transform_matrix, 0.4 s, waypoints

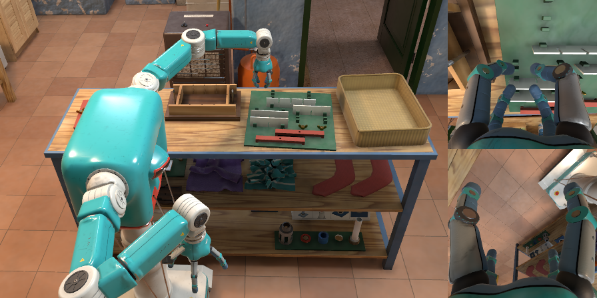R 298 -402 212, 0 0 -100, 0 100 0, 126, tips 0 -73 123, 72 0 123, 0 72 123, -72 0 123. L 486 600 144, -1 0 -100, 76 65 -1, 34, tips 0 24 123, 23 0 123, 0 -23 123, -24 0 123. Base. Camera 442 -1111 1240, -6 75 -65, 100 5 -4
right matrix: -1.000 0.001 -0.001 0.298 0.001 1.000 -0.001 -0.402 0.001 -0.001 -1.000 0.212; gripper: 0.126; thumb: 0.000 -0.073 0.123; index: 0.072 0.000 0.123; middle: 0.000 0.072 0.123; ring: -0.072 0.000 0.123
left matrix: -0.652 0.758 -0.015 0.486 0.758 0.652 0.003 0.600 0.012 -0.009 -1.000 0.144; gripper: 0.034; thumb: 0.000 0.024 0.123; index: 0.023 0.000 0.123; middle: 0.000 -0.023 0.123; ring: -0.024 0.000 0.123
base: 0.000 0.000 0.000

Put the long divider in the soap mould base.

right matrix: -1.000 0.001 0.000 0.298 0.001 1.000 -0.001 -0.402 0.000 -0.001 -1.000 0.212
left matrix: -0.652 0.758 -0.014 0.486 0.758 0.652 0.003 0.600 0.012 -0.009 -1.000 0.144; index: 0.024 0.000 0.122; middle: 0.000 -0.024 0.123
base: 0.096 0.000 0.008
